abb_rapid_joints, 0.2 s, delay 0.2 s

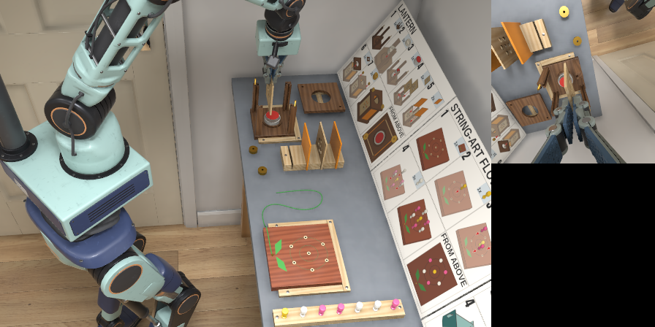R joints 60 28 50 110 -9 45 -59, 500 -93 221, 18 21 -96, -76 65 0, 3. Torso joints 405. Base. Camera -308 -749 1061, 49 44 -75, 69 -72 3
MoveAbsJ [60.4,27.9,50.3,109.8,-9.3,44.6,-58.6], vmax, fine, tool0;
g_MoveTo 2.6;
Set_torso [405.1];
Set_base [0.0,0.0,0.0];

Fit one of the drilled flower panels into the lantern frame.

MoveAbsJ [55.2,27.5,51.1,110.4,-10.1,43.1,-52.2], vmax, fine, tool0;
g_MoveTo 0.3;
